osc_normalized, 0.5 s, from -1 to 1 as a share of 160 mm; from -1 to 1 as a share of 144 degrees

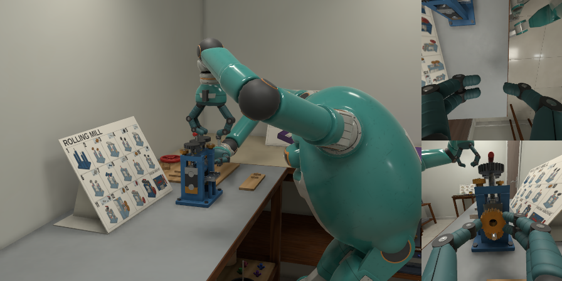R 441 -158 905, 25 97 1, 97 -25 0, 32, tips 0 -24 144, 12 26 146, -12 25 146. L 410 211 1076, 0 1 -100, -93 36 1, 34, tips 0 26 130, 12 -25 130, -12 -25 130. Base. Camera 313 1592 1369, 7 -97 -22, -100 -7 -1

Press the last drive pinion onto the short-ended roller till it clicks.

[0.009, 0.046, -0.004, 0.002, 0.000, -0.002, 0.73, 0.000, -0.004, 0.008, 0.000, 0.000, 0.000, 0.000, 0.000, 0.000, 0.000, 0.000, 0.000, 0.000, 0.000, 0.000, 0.45, 0.000, 0.000, 0.000, 0.000, 0.000, 0.000, 0.000, 0.000, 0.000, 0.000, 0.000, 0.000]
